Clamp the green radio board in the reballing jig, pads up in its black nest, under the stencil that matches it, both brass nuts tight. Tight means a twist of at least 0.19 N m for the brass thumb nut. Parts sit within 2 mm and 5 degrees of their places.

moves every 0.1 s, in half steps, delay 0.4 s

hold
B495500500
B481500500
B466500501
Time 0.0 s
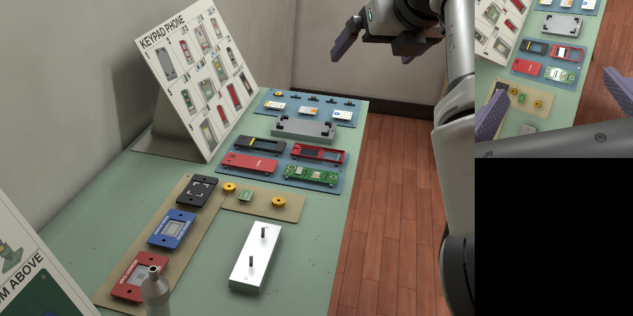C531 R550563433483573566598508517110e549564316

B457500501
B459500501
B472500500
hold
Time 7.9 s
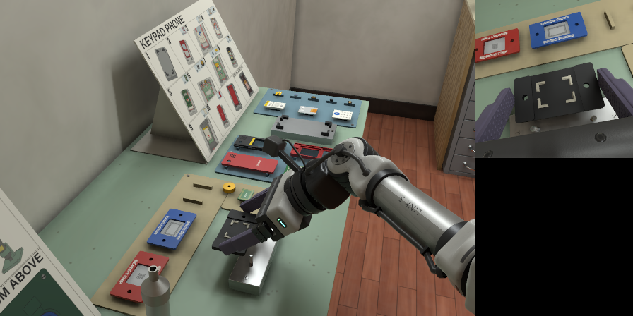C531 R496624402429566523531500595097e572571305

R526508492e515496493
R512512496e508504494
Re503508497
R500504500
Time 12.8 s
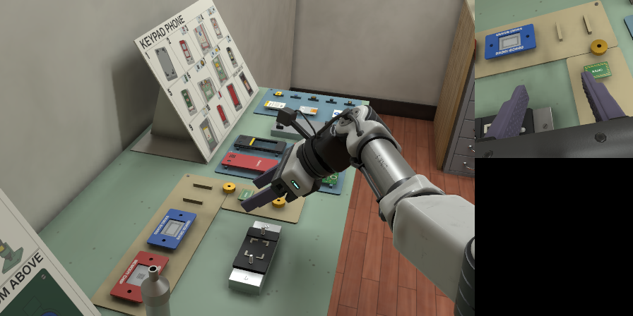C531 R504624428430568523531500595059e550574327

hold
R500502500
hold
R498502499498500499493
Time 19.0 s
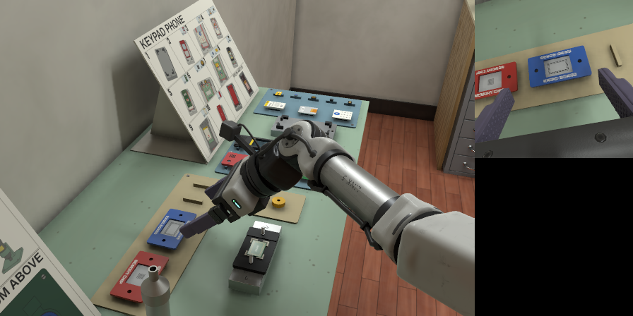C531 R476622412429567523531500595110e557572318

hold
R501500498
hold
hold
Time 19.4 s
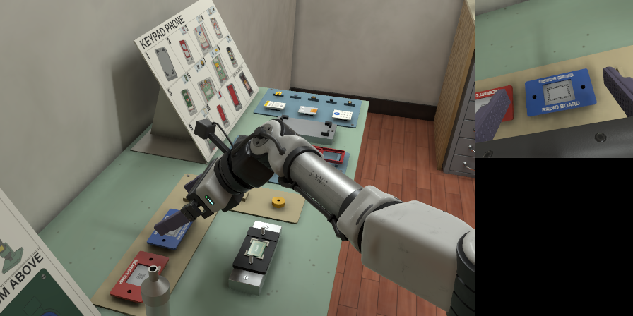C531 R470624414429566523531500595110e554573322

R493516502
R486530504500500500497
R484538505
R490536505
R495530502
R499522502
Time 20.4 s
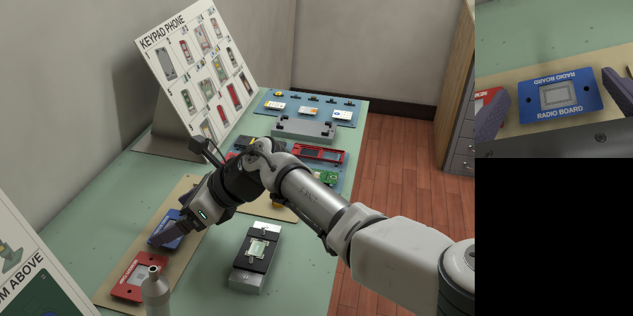C531 R467633415429566523531500595107e552580324

R500500500500500500477
hold
hold
hold
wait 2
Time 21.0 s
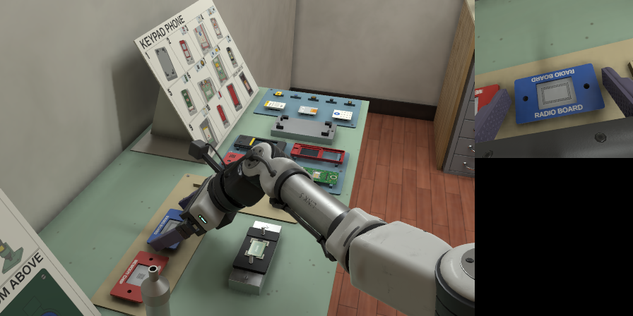C531 R467634415429566523531500595107e552580324

R500488500
R501466498e501474498
R520454492
R550458479
R575470467e545478450
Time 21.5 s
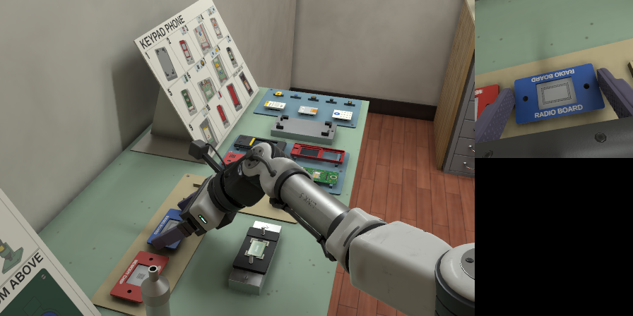C531 R467634415429566523531500595097e552580324

R588484458e556482443
R595492459e560488442
R597496459e564494444
R591494462e561490453
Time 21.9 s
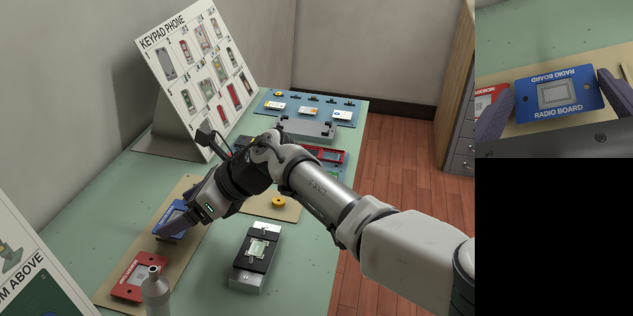C531 R474626412429566523531500595097e558574317

R584502463
R562504473
R535516485
R510518495
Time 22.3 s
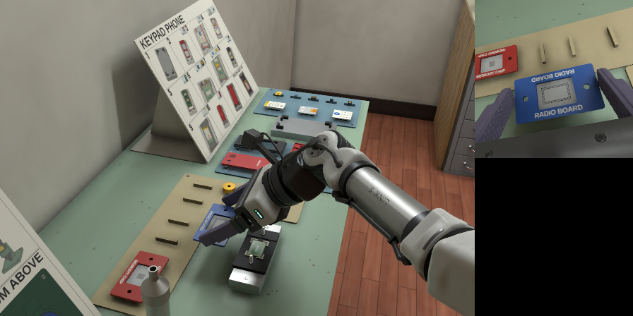C531 R496624403429566523531500595097e571572306

hold
R500502500
hold
hold
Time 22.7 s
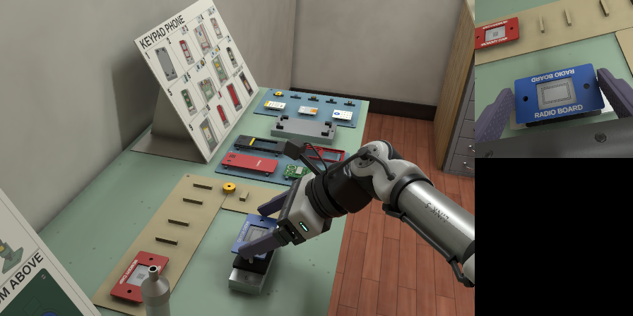C531 R504625399429566523531500595097e577574302

R500502500
R500506500
R500510500
R500512500
R500512500
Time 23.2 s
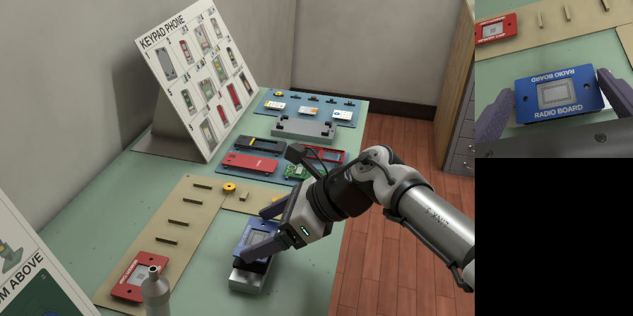C531 R504626399429566523531500595097e577574302

R500510500
R500510500
R500510500
R500508500
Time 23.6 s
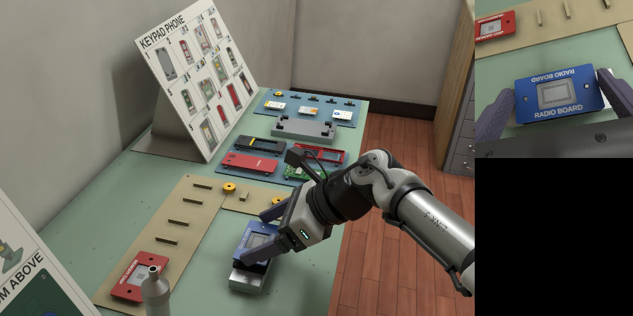C531 R504629399429566523531500595097e577576302

hold
R500506500
R500500500500500500500
hold
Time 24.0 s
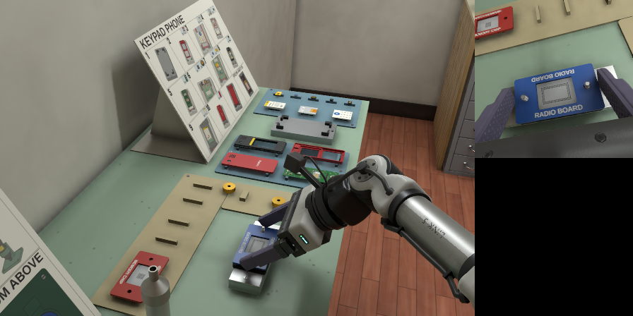C531 R504630399429566523531500595097e577577302

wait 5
R501502503501500498500
R501502503501498498500
hold
R502500501500500500500
hold
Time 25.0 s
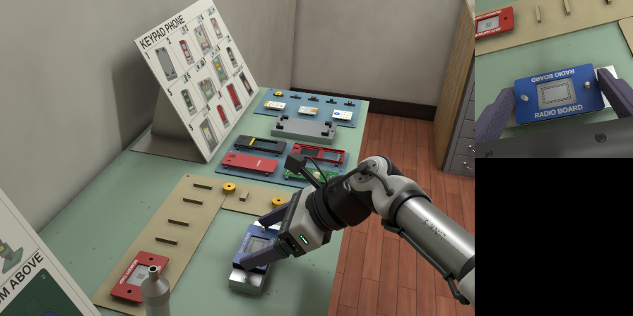C531 R504630399429566523531500595097e577578302

R500502500
hold
R500502500
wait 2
R500502500500500500510
R500502500500500500506
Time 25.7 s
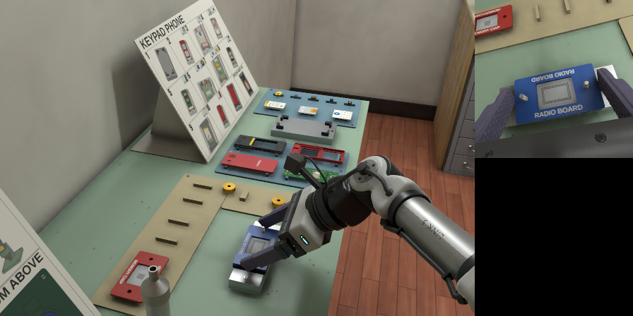C531 R504630399429566523530500595097e577578302

hold
hold
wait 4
R501478504499500497500
R503458510498500493491
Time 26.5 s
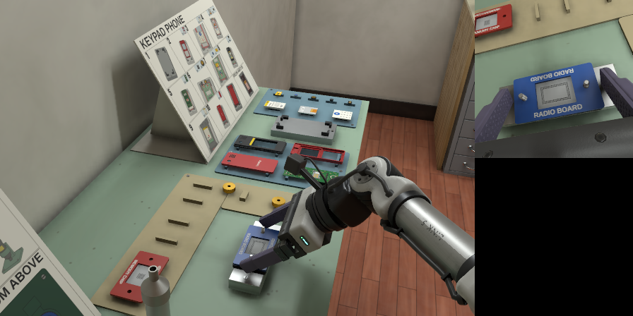C531 R504631399429566523530500595103e577578302

R508462526495500484500
R513484542491500471491e439442547
R517498555488500466500e429446560
R519502555489500464492e434456562
R520504553489500464500
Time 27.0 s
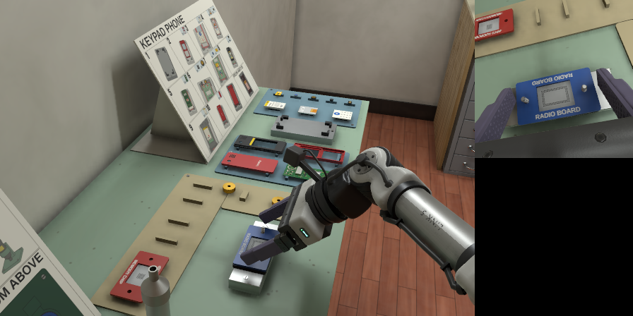C531 R505625401431569522530500595094e573572304

R520504553489500464492
R520504553489500464500
R520504551489500464492
R520502551489500464500
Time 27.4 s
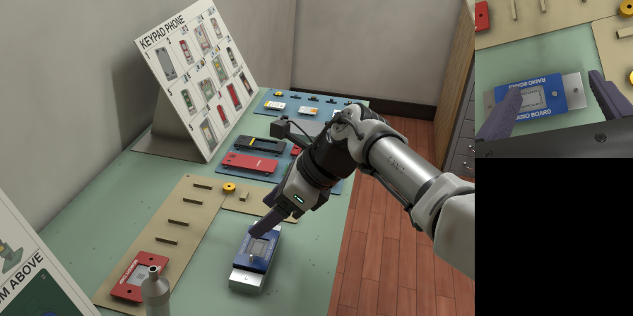C531 R508625411449585516531500595077e560563317

R522502552488500466492
R520502551490500467500
R519504549490500467497
R515510537492500474500
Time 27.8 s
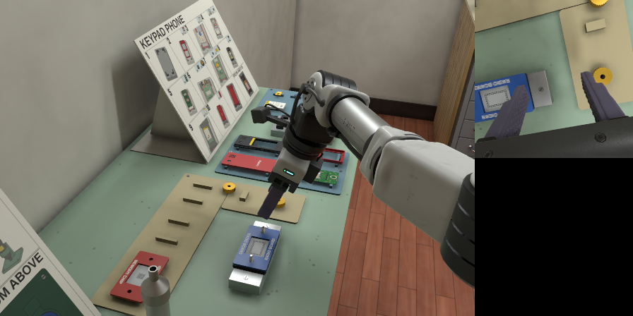C531 R513626422472596509531500595061e549560331

R511516525494500485500
R505512510498500493500
hold
R500502500
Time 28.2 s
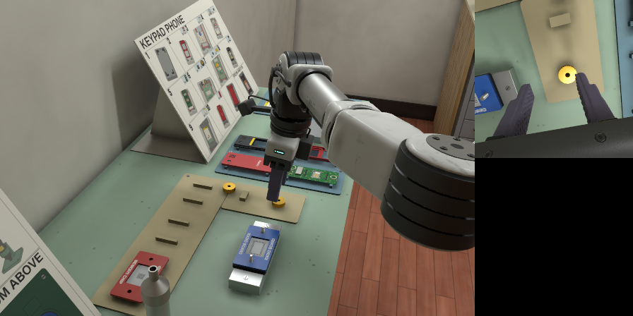C531 R517626432496600501531500595050e541562345

hold
hold
hold
R498514499500500500487
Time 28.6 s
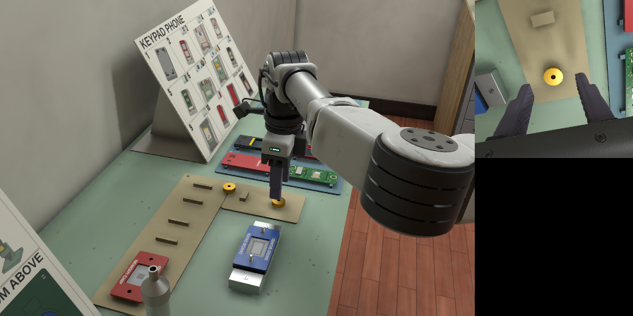C531 R518628435500600500531500595050e540563347

R499530497500500500486
R499536497
R500528500
R500524500
R500520500
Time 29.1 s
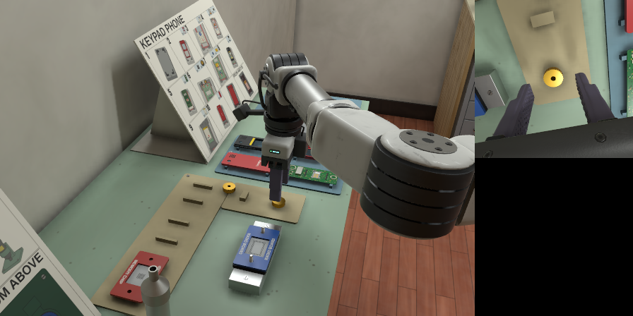C531 R517631434500600500531500595050e540564347

R500512500
hold
hold
R500500500
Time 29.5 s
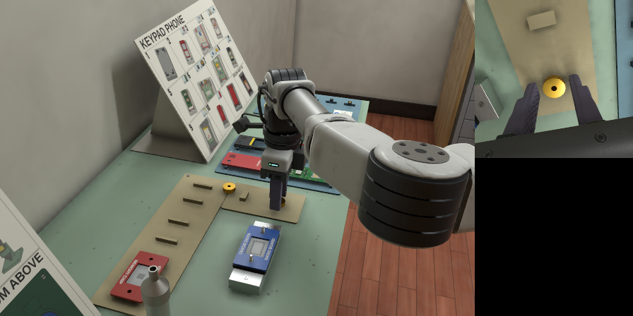C531 R517637434501600500531500595036e540567347

hold
R500500500500500500475
hold
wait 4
R500488500
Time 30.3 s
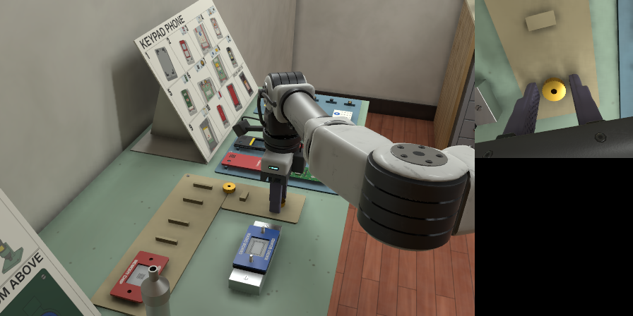C531 R517637434500600500531500595023e540567347

R500466500
R496450486500484500500
R487446464500458500500
R479458438500432500500
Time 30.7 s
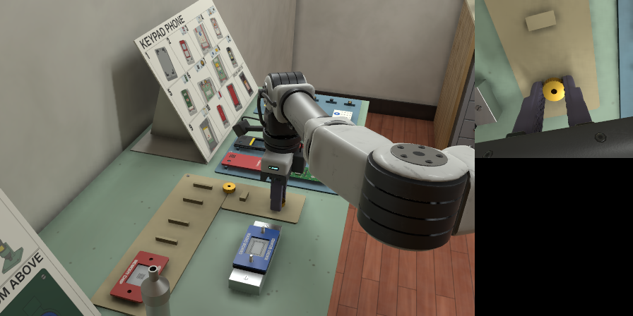C531 R517636434500600500531500595023e540567347

R474476421500414500500
R472490414500404500500
R471494412500400500500e535490440
R472494410500400500500
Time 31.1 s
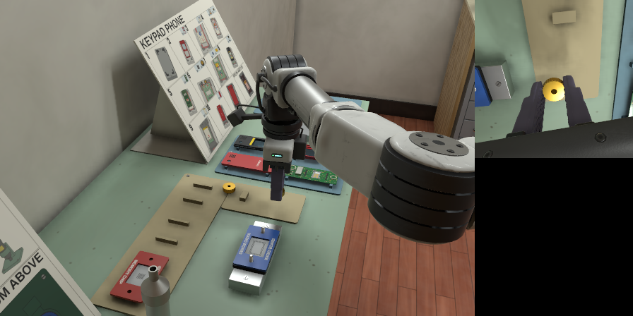C531 R514626425500600500497500600023e543561342

R472494410500400500500
R471494412500402500500
R472494416500404500500
R477500431500422500500
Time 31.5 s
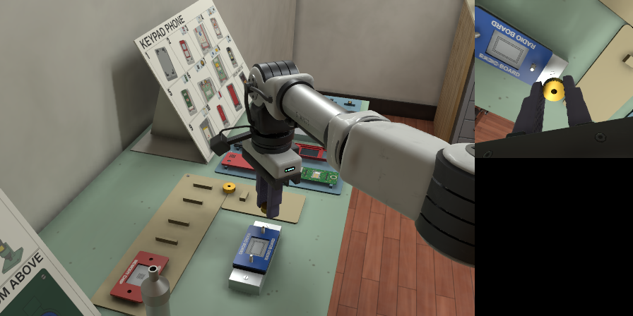C531 R509625407500600500432500573023e550558329

R486510455500450500500
R493516478498476499500
hold
hold
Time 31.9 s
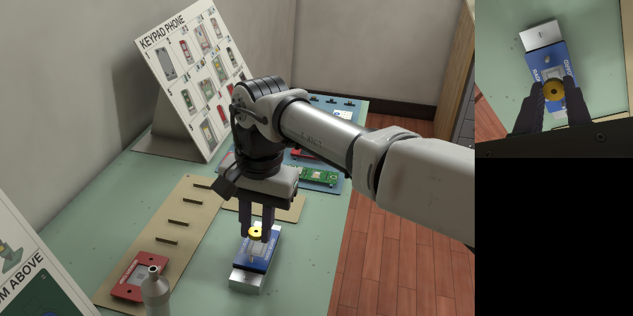C531 R504624393500600501403500525023e558555321

hold
hold
hold
R502500501
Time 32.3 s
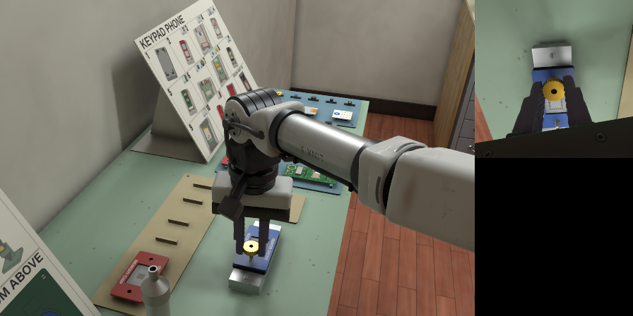C531 R503626390501600500401501515023e559555320

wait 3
R500502500
R501506498
R501508498
R499508497
R498508499
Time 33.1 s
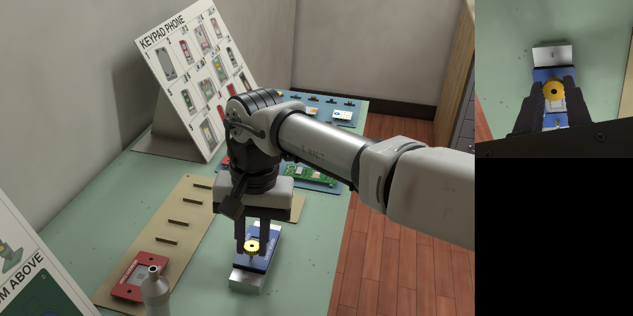C531 R503626390500600500401501515023e559555320

R500510500
R500510500
R500510500
R500506500
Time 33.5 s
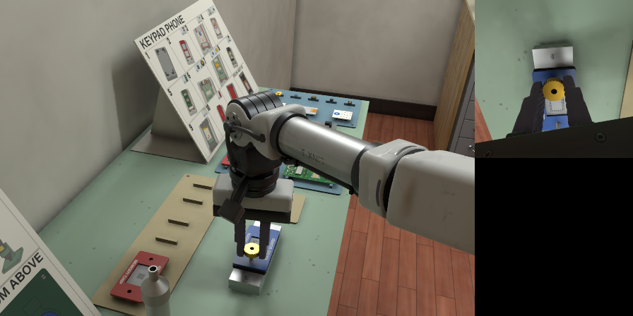C531 R503628390501600500401501515023e559556320

hold
hold
R500502500500546500500
R500502500500590500500
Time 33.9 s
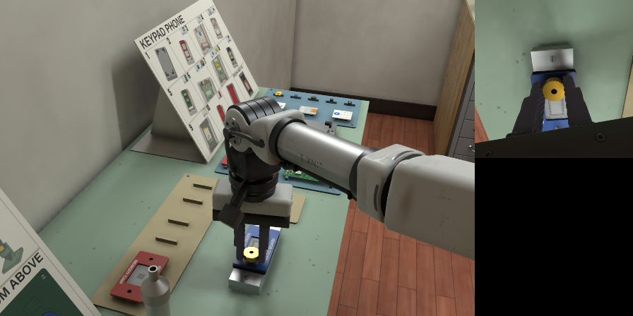C531 R503630390501600500401501515023e558557320

R500502500501612498500
R500502500501614498500e497524497
R502502501500614500500
R502502501500614500500
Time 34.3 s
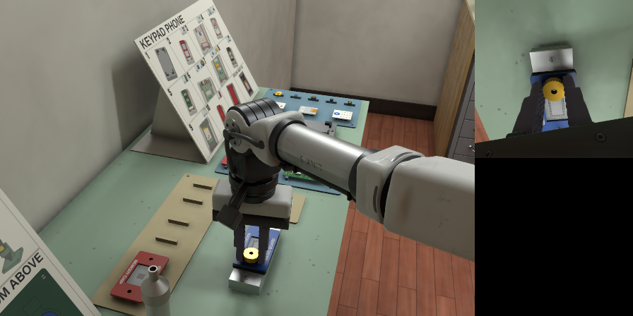C531 R503630390500600500406500535023e558558319

R502502501498616499500
R502502501499616497500
R502502501499614497500
R502502501501614498500
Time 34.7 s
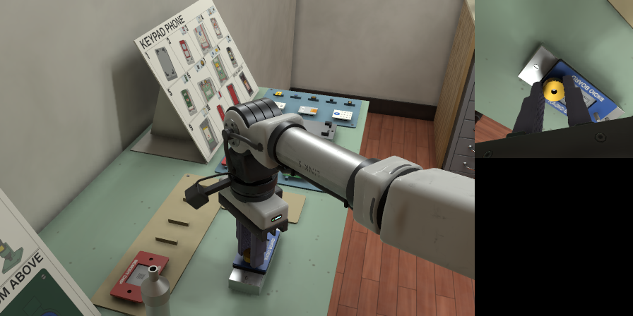C531 R503630390500600500460500592022e558562319

R502502501501614498500
R503502499500614500500e498520499
R503502499501614498500
R503502499501614498500
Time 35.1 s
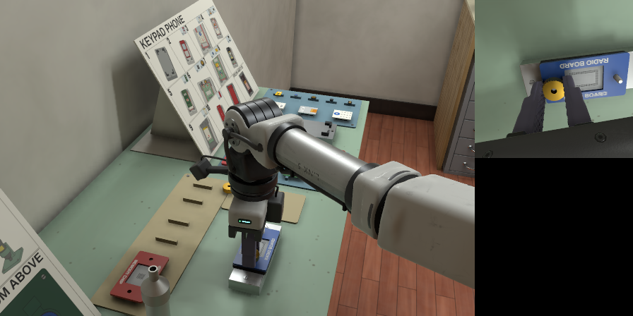C531 R503630390501600500549500587022e557564319

R503502499501614498500
R503502499499614497500
R503502499499614497500
R503502499499614497500
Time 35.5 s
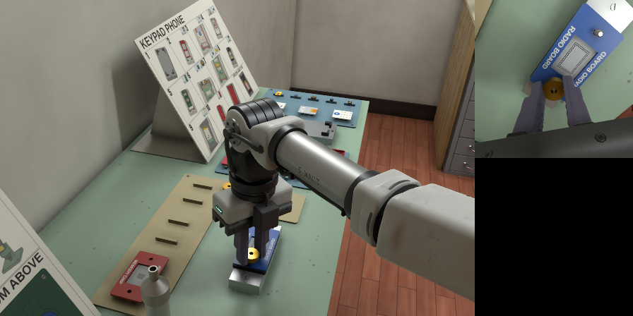C531 R503630390500600500594500534022e558567318

R503502499499614497500
R503502497499616497500
R503502497499616497500
R503502497499614497500
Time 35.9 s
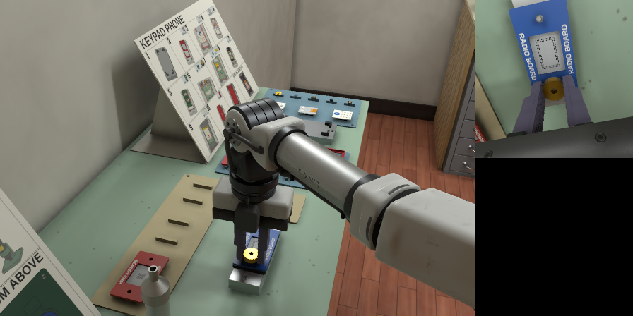C531 R503630390500600500589500455022e558568318

R501502496499614497500
R501502496499614497500e501510498
R501502496498614499500
R501502498498606499510
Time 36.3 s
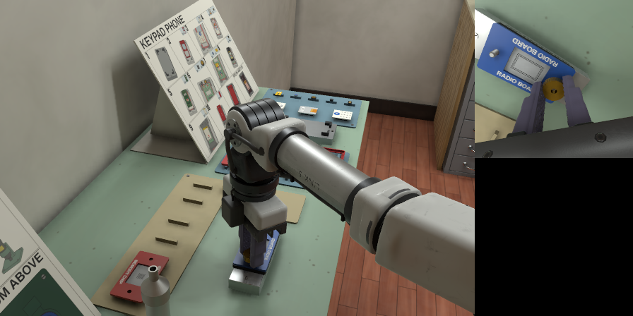C531 R503630390500600500528500404022e558569318

R501502498498568499508
R501502498498528499500
hold
R501500498500492500500
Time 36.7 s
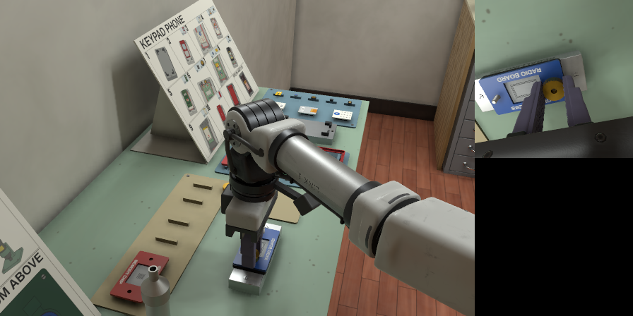C531 R503630390500600500450500414022e558571318

R500498500500452500500
R500498500500410500500
R500500500500388500500e500498500
R500500500500384500500
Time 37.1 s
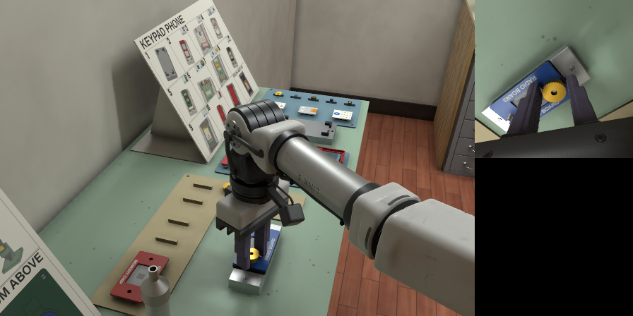C531 R503630390500600500434500425030e558571318

R500500500500382500500
R500500500499382502500
R500500500499384502500
R500500500500384500500
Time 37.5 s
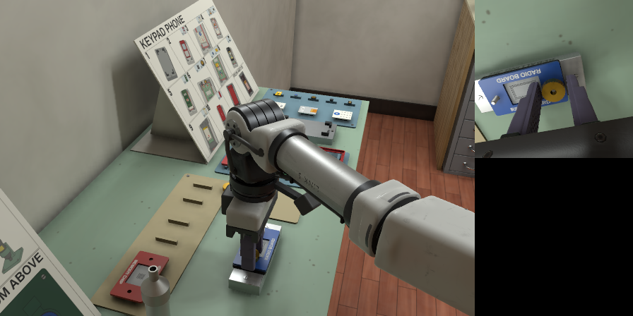C531 R503630390501600500489500401030e558570318

R498500499500382500500e500498500
R500500500500382500500
R499500502499384502500
R499500502499384502500
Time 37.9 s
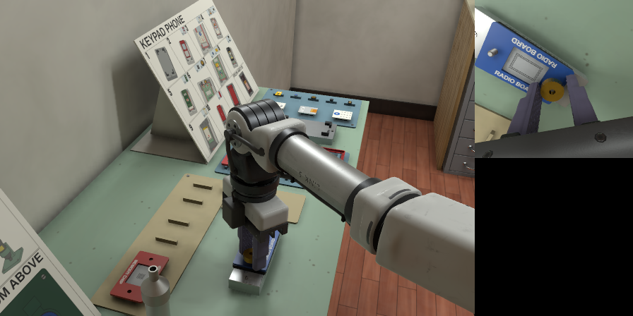C531 R503630390500600500566499425030e558568318

R500498500500382500500
R500498500502382501500
R500500500499384502500
R500500500499384502500
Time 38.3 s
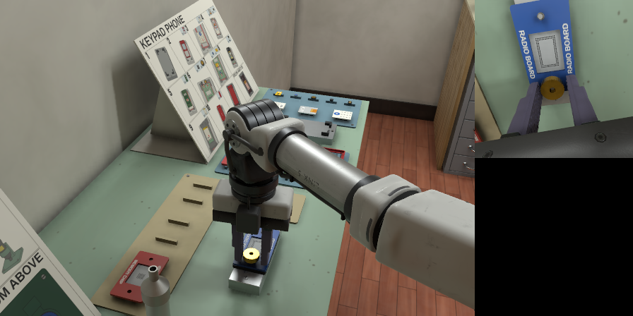C531 R503630390501600499600499498030e557567318

R500500500500382500500
R500500500500382500500e499494502
R499500502500384500500
R499498502499384502500
